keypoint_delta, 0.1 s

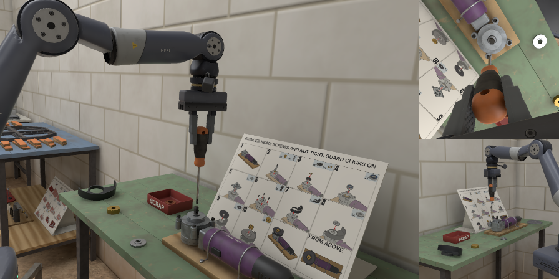R -13 138 782, 0 100 0, -91 0 -42, 31. Camera 411, 1 17 98, 100 -6 0

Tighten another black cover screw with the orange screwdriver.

R502513509466499495533499507
